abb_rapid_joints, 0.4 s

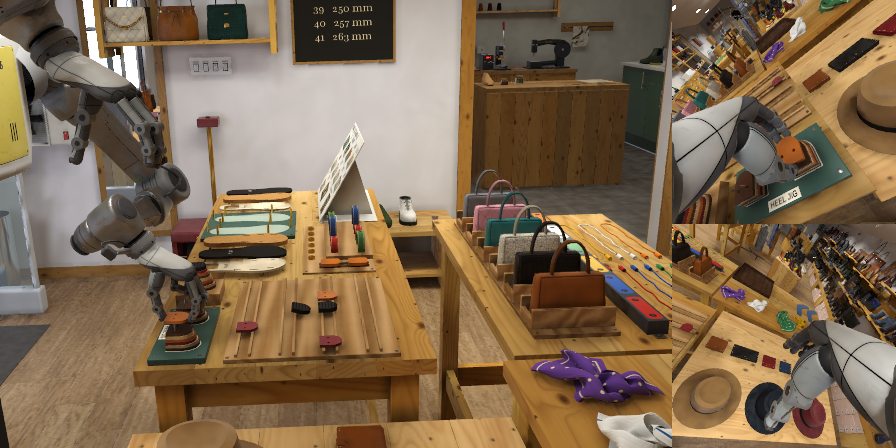R joints 59 69 -25 122 -111 99 -124, 528 -240 1337, 0 0 -100, 100 0 0, 104, tips 9 -10 133, 25 112 135, 7 113 135, -11 113 131. L joints 27 32 -81 122 -5 -102 103, 429 83 942, 0 0 -100, -96 -28 0, 42, tips 14 -21 134, 25 -79 136, 6 -79 135, -11 -47 60. Torso joints 932. Base. Camera 1045 -1108 1521, -22 93 -29, 97 22 -3
T_ROB_R: MoveAbsJ [58.8,68.9,-25.1,122.4,-110.7,98.9,-124.4], vmax, fine, tool0;
T_ROB_R: g_MoveTo 103.7;
T_ROB_R: Set_thumb [8.8,-10.0,133.1];
T_ROB_R: Set_index [24.9,112.2,134.9];
T_ROB_R: Set_middle [6.5,112.7,135.3];
T_ROB_R: Set_ring [-11.4,113.1,131.3];
T_ROB_L: MoveAbsJ [26.9,31.7,-80.8,122.5,-5.5,-102.2,102.5], vmax, fine, tool0;
T_ROB_L: g_MoveTo 42.4;
T_ROB_L: Set_thumb [13.6,-20.5,134.2];
T_ROB_L: Set_index [25.5,-79.2,135.6];
T_ROB_L: Set_middle [6.4,-79.1,135.3];
T_ROB_L: Set_ring [-10.7,-46.9,60.3];
Set_torso [932.0];
Set_base [0.0,0.0,0.0];

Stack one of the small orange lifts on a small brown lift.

T_ROB_L: MoveAbsJ [26.0,31.2,-81.1,119.9,-6.4,-100.4,103.3], vmax, fine, tool0;
T_ROB_L: g_MoveTo 27.5;
T_ROB_L: Set_thumb [14.4,-30.0,132.5];
T_ROB_L: Set_index [24.9,-73.6,135.1];
T_ROB_L: Set_middle [6.4,-74.9,133.9];
T_ROB_L: Set_ring [-10.6,-47.0,60.3];
Set_base [0.1,-0.2,0.0];
